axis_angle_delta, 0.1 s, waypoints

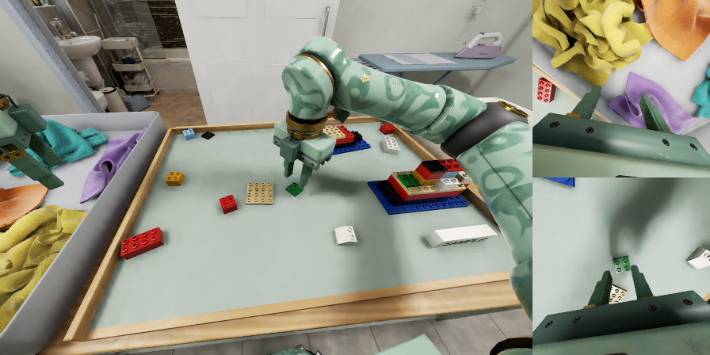R 477 -156 59, 0 0 -100, -89 -46 0, 34. L 559 316 116, 0 0 -100, 91 41 0, 69. Base. Head -14 46. Camera 219 -20 352, 67 -17 -72, -25 -97 0

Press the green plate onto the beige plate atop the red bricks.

right position: -0.1 0.0 -1.4; rotation: -0.52 0.34 -0.79 0.5; gripper: 3.3
left position: 0.1 0.0 0.0
base: 0.0 0.0 0.0
